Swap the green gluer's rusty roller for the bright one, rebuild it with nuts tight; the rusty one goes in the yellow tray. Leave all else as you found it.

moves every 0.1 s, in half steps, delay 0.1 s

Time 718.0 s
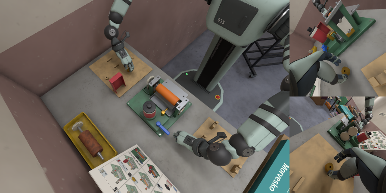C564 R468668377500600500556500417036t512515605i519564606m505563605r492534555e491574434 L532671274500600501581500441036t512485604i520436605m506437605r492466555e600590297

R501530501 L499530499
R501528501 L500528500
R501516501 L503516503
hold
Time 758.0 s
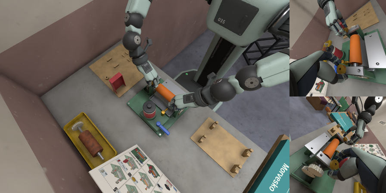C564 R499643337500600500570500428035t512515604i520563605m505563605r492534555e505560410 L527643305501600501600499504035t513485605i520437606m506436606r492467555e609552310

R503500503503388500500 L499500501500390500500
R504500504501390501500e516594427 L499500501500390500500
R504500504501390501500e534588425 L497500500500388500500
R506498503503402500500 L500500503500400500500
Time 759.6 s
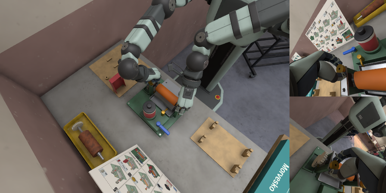C564 R498643337500600500588500547024t513520605i520556606m505557605r492534555e512587387 L527643305500600500524500597023t513480605i520445606m505443606r492467555e585551333

Rt500503499i499498499m500500499 Lt501490497i499504498m500505497r500499499
Rt501512498i499496499m500498499r500500499 L503500503t501483495i499507497m500508496r500500498
Rt501518496i498493498m500495498r500500497 Lt501482495i499509497m500509496r500500497
R503500503500506500500t502519495i499491497m500493497 L501498501500504500500
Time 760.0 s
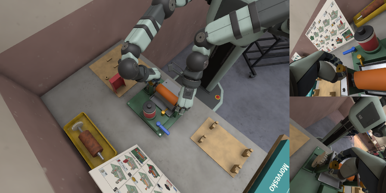C564 R498643337500600500588500547022t513521604i520554606m505555605r492534555e512587387 L527643305500600500524500597020t513478604i520446605m505444605r492466554e585551333

R504500504500520500500i498489497m500491497 L501498501500520500500t501484496r500500498
R504500504500542500500r500500498 L503498500500542500500t500489497i499505499m500506498r500500498
R503500503499574501500i498491497r500500498 L503498500500574500500r500500498
R501500501497600500500t502513497i499493498m499494498r500500498 L503498503500600500500t500488497r500500498
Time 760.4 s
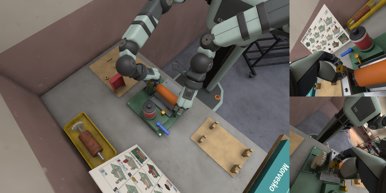C564 R499643337500600501597500525020t512522604i520553606m506555605r492534552e509584390 L527643305500600501546499589020t513478604i521446605m505444605r492466551e588549330

R500500503499610499500t502514497r500500498 L503498503499610501500t501486497m500507498r500500498e582504418
R499500501499604499500t503516495i499492497m500493497r500500498 L501496501500602503500t501485496i498507498m499508497r500499498
R497500503499574499500t503518495i499491497m500491497r500500498 L501496499500574503500t501483495i498508497m499509496
R497500503497548500500i498490497r500501498 L500496500499550501500r500499499
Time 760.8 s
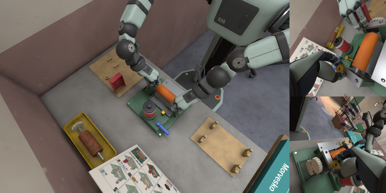C564 R499643337500600501588500452020t512522604i520554606m505555605r492534549e504567404 L527643305500600501594500534020t514478604i520446605m505444605r492466548e604549316

R497500503499538501500t503515496i498491497m499492497 L500496500499538501500m500509497r500499499
R497500503500538500500t503517495i498490497m499491496 L500496500500536500500
R497500503500538500500m500490496r500501499 L500496500500536500500
R496498502500546500500 L500496500500546500500
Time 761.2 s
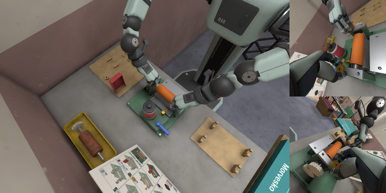C564 R499643337500600500570500429019t512523604i520554606m505555605r492535548e505561410 L527644305500600500600500504020t514478604i520446605m505445606r492465547e608551311

R496498502500574500500 L500496500500574500500
R494498503499600501500 L499496501500598500500
R496498504499610501500 L499496501499610501500t498483495i499508498r500499499
R496498504497610500500 L499496501499612501500
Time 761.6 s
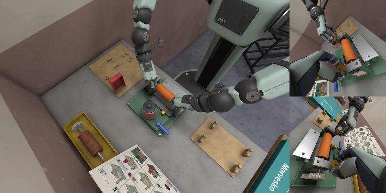C564 R499643337500600501518501402020t513523604i521554606m506555605r492536547e507554415 L528644305500600500585500448020t515478604i520446605m505445606r492465547e607557307

R497498503497612500500 L499496501500612500500
R497498503500610500500 L497498503500612500500
R497498503500612500500t501516496m499491497 L497498503499614501500
R499498501500612500500t501512497i498491498m499493498 L497498506499612501500
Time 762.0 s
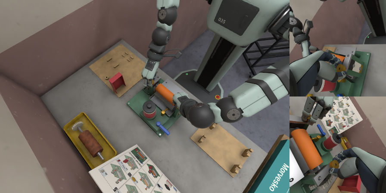C564 R499643337501600501440501420020t513522604i521554606m506555605r492536547e518546409 L528644305500600501518501402020t514478604i520446605m505445606r492464546e593569308

R497498503499612501500i498492498 L497498506499612499500e421590544
R499498504497598500500 L496498507499598499500
R500498506497558500500m500494498 L497498509499556499500
Lt497484495m500509496
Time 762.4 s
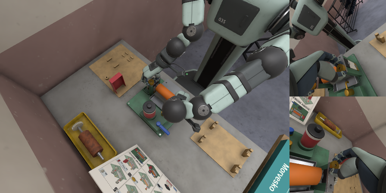C564 R498643337500600500401500483020t513521605i520553606m505555605r492536547e532549393 L527644304500600501446501416020t514477604i520445606m505444606r492464546e578586315

hold
Rm500494497
Rt502515496m500493497 L503498506500500500500
hold
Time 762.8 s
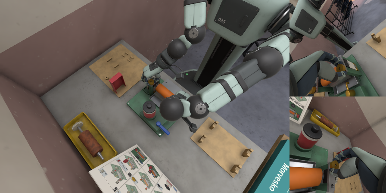C564 R498643337500600500401500486020t513521605i520553606m505555605r492536547e533550391 L528643304500600501444501417020t514477604i520445606m505444606r492464546e577587317

hold
Rm499493497
L503498506500500500500
hold
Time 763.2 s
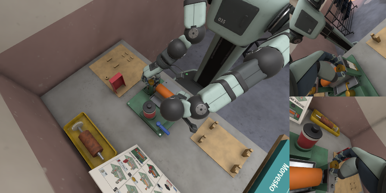C564 R498643337500600500401500486020t513522605i520553606m505555605r492536547e533550391 L528644304500600501444501417019t512477604i520446605m505444606r492464546e577587316

hold
hold
Rt501512497i499493498m500494498 L499498510499498499500t500487496i499507498m500509497
R499498504500498500500t501505499i499497499m500498499 L498498511t500494499i500503499m500504499
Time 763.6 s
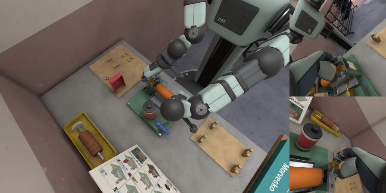C564 R498643337500600500401500486020t513522605i520553606m505555605r492536547e533550391 L528644304500600501444501417019t511477604i520446605m505444606r492464546e577587316

R499498504500496500500t500499500i500501500m500501500 L498498511500496500500t499500500i500499500m500499500
R500498503500492500500 L498498511500492500500t499500500
R500498503500484500500i500501500 L499498510499482499500t499500500i499499500m500498500
R499496504500470500500t500499500i500501500m500501500 L502498507499468499500i499499500
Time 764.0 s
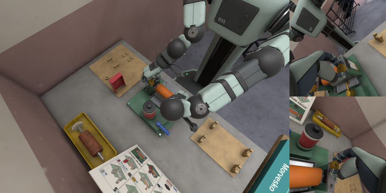C564 R498643337500600500402500481023t513520605i521555606m505556605r492536547e533550391 L527643305500600501448501415024t512480605i520445606m506443606r492464546e577587316

R499496504500436500500t500498500i500502500m500502500 L503498506500436500500t499500499i500498500m500497500
R500498503500406500500t500495500i500506500m500506500r500499502 L503498503500406500500t500504499i500493500m500495500r500501502
R502500504500392500500t500494500i500508500m500506500r500499504 L503496503500392500500t501505499i500493499m500495499r500502505
R500500506500390500500t500497500i499506499r500499504 L502496504501388501500i500495500r500503505
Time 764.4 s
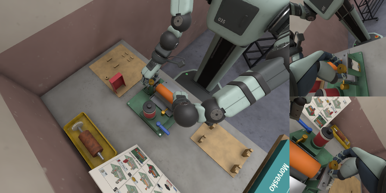C564 R498643337500600501425501434031t513516605i521559606m505560605r492535548e526546401 L527644305501600500499500400030t511483604i520440606m506439606r492464547e585577311

R499498504499388501500t499500500r500499505 L501496501501388501500t501501501r500502505
R499498501499388501500r500499504 L501498501500390500500r500500504
R500500500500388500500t500501500r500499504 L501498499500390500500r500500503e562448498
R501500501500388500500 L501498499500390500500r500500502
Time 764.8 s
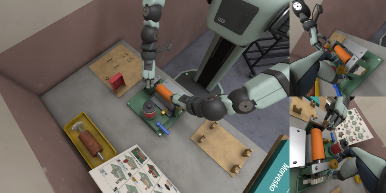C564 R499643337500600501509501400036t512515605i520563605m505563605r492534554e509551415 L527643305501600500581500441036t512485605i520437606m506437605r492466554e604558307

R503500503500388500500 L501498499500388500500
R503500503501388501500 L500498500500390500500
R503500503501388501500 L500500500500390500500
R503500503503388500500 L500500500500390500500
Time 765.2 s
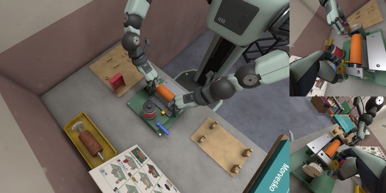C564 R499643337499600500574500433036t513515605i520563605m505563605r492533555e506559410 L527643305501600501600499510035t512485605i520437606m506437605r492467555e608551311

R503500503503388500500 L500500500500388500500e433484563
R504500504503390500500 L499500501500390500500
R506500503501390501500e530594427 L499500501499388499500
R506498503501396501500 L500500503499396499500
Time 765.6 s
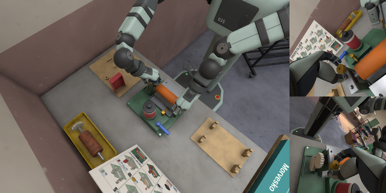C564 R498643337500600500599500510036t513515605i520563605m505563605r492533555e506578396 L527643304500600501560499580035t512485605i520437606m506437605r492467555e596547324

R507496501503436500500 L502498504500434500500
R506496503503478500500 L503500503500476500500
hold
L503500503500500500500
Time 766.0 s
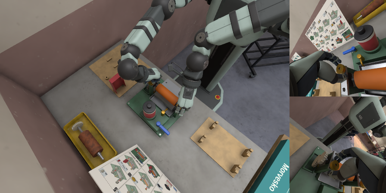C564 R498643337501600500588499548036t513515605i520563605m505563605r492533555e511589387 L527643305500600500524500597035t512485605i520437606m506437605r492467555e585550333

L500498503
Rt500503500i500499500m500498500 Lt500497500i500503500m500501501
Rt500506500i500495500m500495500 Lt500494500i500506500m500504501
Rm500495500 Lt500494499m500505500
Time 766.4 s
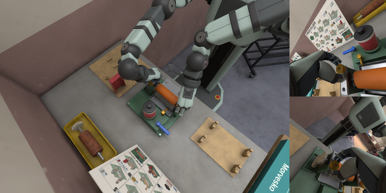C564 R498643337501600500588499547034t513516605i520563605m505562605r492533555e511589387 L527643305500600501524500597033t512483605i520438606m506437605r492467555e585551334

Rt500506500i500496500m500495500 Lt500494500i500506500m500506500
Rt500505500i500496500m500495500 Lt500495500i500506500m500506500
Rt500500499i500496500m500495500 Lt500496500i500506500m500503500
Ri500496500m500499499 Lt500497499i500503499m499502499
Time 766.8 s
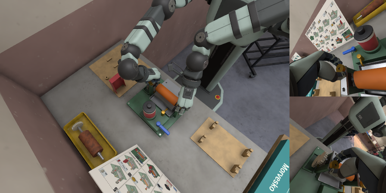C564 R498643337500600500588499547023t513521605i520557605m505556606r492533555e511589387 L527643305500600501524500597022t512478605i520445606m506442606r492467555e585551334

Rt500502499i500499500m500499499 Lt501490497i499504498m499505498r500499499
Rt500510498i500498499m500496498r500500499 Lt502484495i498507497m499508496r500500497
Rt501516497i500495499m500493498r500500498 Lt502483494i498509497m500509496
R504500504499502501500t501514497r500500497 L503498500500502500500m500510497r500500498
R504500504499516501500i499495499 L503498500500516500500t501484495m500509497r500500498
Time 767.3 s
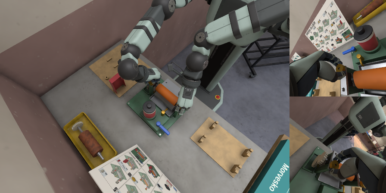C564 R498643337501600500588499547021t513522604i520556605m505555605r492533555e511589387 L527643305500600501524499597019t513476604i520445605m505443605r492466553e584551334

R503500506500536500500r500500498 L504498501499536501500r500500498
R502500504500570500500t502514497r500500498 L503498503499568501500r500500498
R502500504499596499500t503515496i499494498m500492497r500500498 L501498501500596500500
R500500503499610499500t504517495i499493498r500500498 L503496503500610500500r500500498
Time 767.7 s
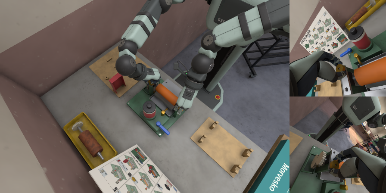C564 R498643337500600500598500521020t511522604i520555605m505555605r492533552e508582392 L527644305500600500551500586019t514476604i520446605m505444605r492466550e590548329

R500500503499614499500t504518495m500491497r500500498 L501496501499612501500
R499500504497614500500r500500498e493420570 L501496501500612503500
R499500504497614500500t503517495r500501498 L501496501500612503500t499483495r500499499
R497500503499612499500 L499496501500612503500
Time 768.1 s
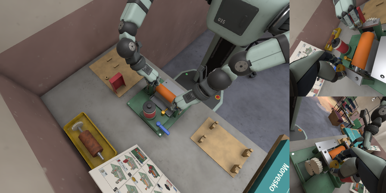C564 R499643337500600500582500442020t512523604i520556605m506555605r492533549e505564407 L527644305501600500598499522019t514476604i520446605m505444605r492466549e606549314

R496500504499612499500 L499496501499612501500
R497498503500612500500 L499496501499612501500
R499498504500612500500i499491497r500501499 L497496503500612500500r500499499
R500498503497612500500 L499496504500614500500
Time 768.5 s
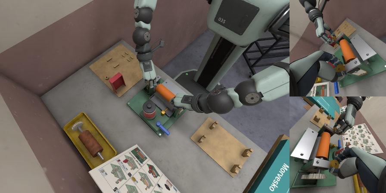C564 R499643337501600501512501401020t513523604i520556605m506555606r492534548e508552416 L528644305500600500582500443019t513477604i520446605m505444605r492465548e604558307

R499498501497610500500 L499496504500614500500
R499498501499610499500 L497496506500612500500
R500498500500610500500t502515496i498493498m499492497r499501500 L497496506499610501500
R500498500499612501500t503517495i498492498 L499498507499612501500e422590540
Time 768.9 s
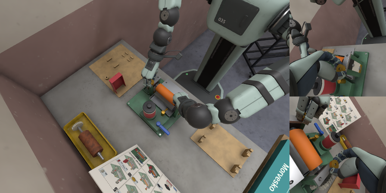C564 R499643337501600501434501424020t513523604i520556605m506555606r492535547e521546406 L528644305500600501512501401019t514477605i520446605m505445605r492464547e590573309

R501498501497604500500 L497498509499604499500t497483494i499507498r499499500e430580549
R500498503497566500500 L497498509499566499500e455546540
L498496511e481524518
Le493510507
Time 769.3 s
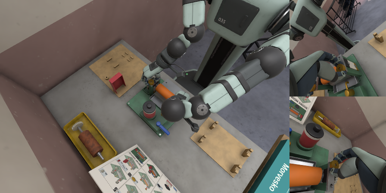C564 R499643337500600500401500484020t513523605i519555605m505554605r491536547e532550392 L528644304499600501446500416019t514477604i520446605m505444605r491464547e577586316

Rt503515496i499493498m500493497
Rt503517495m500492497 L499496510
Rt503515496m500493497 L502498504
hold
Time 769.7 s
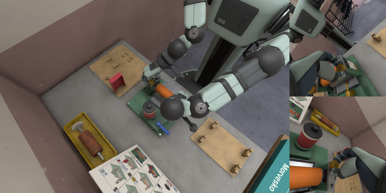C564 R499643337500600500401500485020t513523605i519555605m505554605r491536547e533551391 L528644304499600501444500417019t514477604i520446605m505444605r491463547e577587316

L502498507
hold
L502498504500500500500t497484495
hold
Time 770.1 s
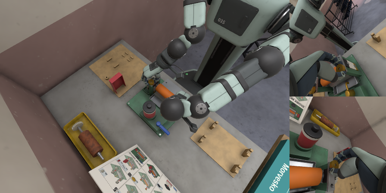C564 R498643337500600500401500485020t513522605i519555605m505554605r491536547e533551391 L528644304499600501444500417019t513477604i520446605m505444605r491463547e577587316

R500498503500502500500
hold
Rt502514496i499494498 Lm500508497
Rt501507498i500497499m500497499 L500498508t499492498i500503499m500504499
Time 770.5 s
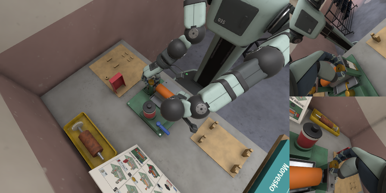C564 R498643337500600500401500486020t513522605i519556605m505554605r491536547e533551391 L528644304499600501444500417019t512476604i520446605m505443605r491463547e577587316

R499498501500498500500t500499500i500500501m500500501 L498496511t501500500i500499500m500501500
R499498501500496500500i500501500m500501500 L498496511499496499500t500501500m500499500
R500498503500494500500 L498496511499494499500
R500498503500488500500t501500500i500501499m500501499 L499496510499486499500t499500500i500499500m500499500
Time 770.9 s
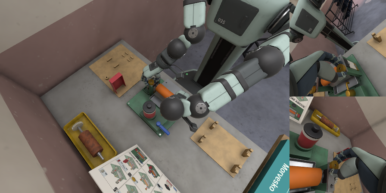C564 R498643337500600500401500484023t512520605i520556605m505555606r491536547e533551391 L527644305500600501445500416023t513479604i520444605m505443605r491463547e577587316

R500498503500478500500t500499500i500502500m500502500 L502496507500476500500t499500500i500499500m500498500
R500498503500450500500t500495500i500505500m500506500r500500501 L502496504500450500500t499503500i499494500m500494500r500500501
R500498506500416500500t500494499i500506500m500507500r500499504 L502498504501416499500t499505499i499493500r500501504
R500498506500396500500t500496499i500504500 L502496504501396499500i500495500r501502505
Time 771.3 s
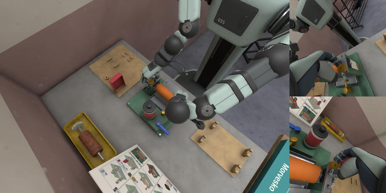C564 R498643337500600501410501456030t513517605i520560605m505559606r491536548e530548396 L527644305500600500472500404029t512482605i520440605m505439605r491464548e580582314

R500498506500390500500t500499500r500499504 L503496503500390500500t500502500m500499500r501502506
R500500503500388500500r501499504 L503496503500388500500
R500500503500390500500r501499504 L501498501501390501500r500501503
R500500503500388500500 L500498500501390501500e569450490
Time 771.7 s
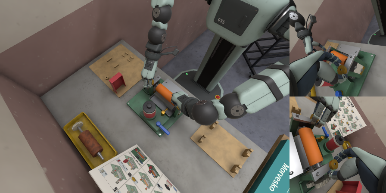C564 R499643337500600501471501404036t513515605i520563605m505563605r491535553e516547412 L527643306501600500552500414035t512485604i520437605m505437605r492466554e596566308

R501500501500388500500 L501498499500390500500
R501500501500388500500 L501498499500388500500
R503500503500388500500 L500500500500390500500
R503502503501388501500 L500500500500390500500e491470530
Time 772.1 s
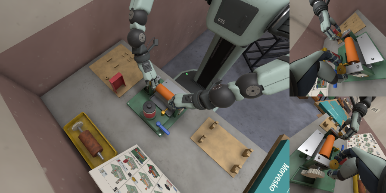C564 R499643337500600500551500414035t513515605i520563605m505563605r492534555e506556414 L527643305501600501598500481035t512485604i520437605m505437605r492466555e609555308

R503502503501388501500 L500500500500388500500
R504500504503388500500 L500500500500390500500
R504500504503390500500 L499498501499390499500
R504500504501390501500e523594426 L500498503499390499500
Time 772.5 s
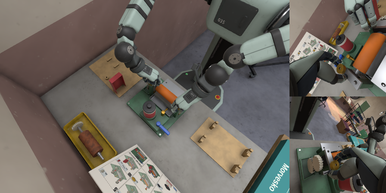C564 R498643337500600500598500481035t513515605i520563605m505563605r492534555e505571401 L527644305500600501580499559035t512485604i520437605m505437605r492466555e603549317

R504498504501390501500 L500500503500388500500
R506496503503420500500 L500500503500416500500
R507498501503464500500 L500502503500462500500
hold
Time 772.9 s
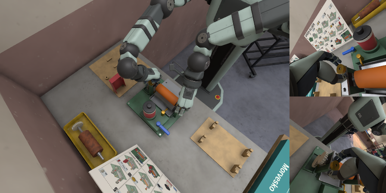C564 R498643337501600500588499547035t513515605i520563605m505563605r492534555e511589387 L527643305500600501525499597035t512485604i520437605m505437605r492466555e585551332

L503500503
hold
hold
Rt500503500i500499500m500498500 Lt501498500i500502500m500502500
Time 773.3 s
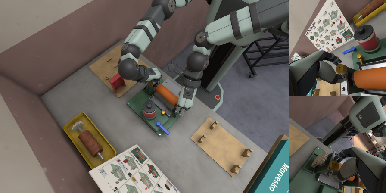C564 R499643337500600500588500547035t513515605i520563605m505563605r492534555e511589387 L527643305500600501524500597035t512485604i520437605m505437605r492466555e585551332

Rt500506500i500496500m500495500 Lt501495500i500505500m500505500
Rm500495500 Li500505500m500505500
Rt500505500i500496500m500495500 Lt500495500i500505500m500505500
Rt499500500i500496500m500495500 Lt500496500i500505500m500505500
Ri500496500m500495500 Lt500496500i500505500m500503500
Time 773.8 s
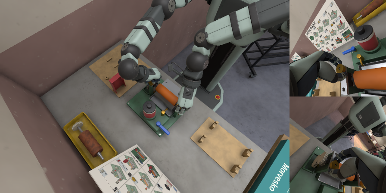C564 R499643337500600500588500547026t513520605i520559605m505558605r492534555e511589387 L527643305500600501525499597025t513480604i520442605m505442605r492466555e585551332

Ri500496500m500495499 Lt499500500i500502500m500501500
Ri500496500m500499499 Lt501489497i499505498m500506497r500500499
Ri500495500 Lt502478493i498510497m499511496r500500498
Rt500508498i500498499m500496498 Lt503472489i498514495m499514494
Rt501518495i499494498m500491497r500500498 Lr500500498
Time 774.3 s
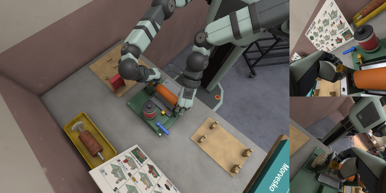C564 R499643337500600500588499547023t513519605i520554606m505555605r492534555e511589387 L527643305500600501525499597020t513477604i520445605m505444605r492466554e585551332

Rt502522493i499492497m500489496 Lt501481494i498511497m500510496r500500498
R503498503500504500500t502520494i499491497r500500498 L503498500500502500500r500500498
R503498503500518500500r500500498e495486509 L503498500500518500500i498510497r500500498
R502498504499538501500r500500498 L504498501500540500500r500500498
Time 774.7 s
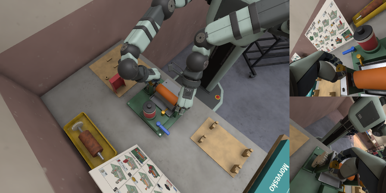C564 R498643337501600500590499545019t513522604i520553605m505554605r492534553e511589387 L527643305500600501527499596019t514477604i520445605m505444605r492466551e585551332

R502500504499572501500r500500498 L504498501500572500500
R500500503500600500500t502520493i498491497m499488495r500500498 L501498501499598501500t500480493m500511496r500500498
R500498503499610499500t503523493i498490497m499487495r500500498 L503496503499608501500t500477491i498512496m500512495r500499498e582504418
R497498503499612499500t504525491i498488496m499485494r500500498 L501496501499610501500t501474490i498513496m500513495
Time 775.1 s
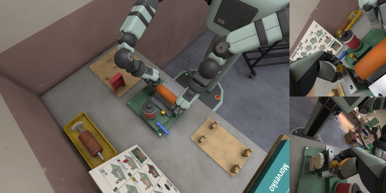C564 R499643337500600501599500488019t512522604i520553605m505555605r492534550e506577396 L527644305501600500575499566019t514477604i520445605m505444605r492466549e596548324

R497498503499612499500t504527490r500500498 L501496501500612503500t501474489i498514495m500514494r500499499
R496498504497614500500t504526490i498487495m500484493r500501498 L501494501500614503500r500499499
R494498503497614500500 L499494501500612503500
R494498503499614499500 L497494503499614501500
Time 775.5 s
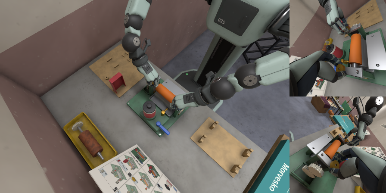C564 R499643337500600500550500413019t512523604i521553605m506555605r492535548e505558414 L528644305501600501598499479019t514477604i519446605m505444605r492465547e609555308

R494498503499614499500 L497494503499614501500
R493498504500614500500r499501499 L499494504499614501500
R493498504500614500500 L499494504500614503500t498473489r500499499
R500498503500500500500t509525490m498482492 L500498503500500500500
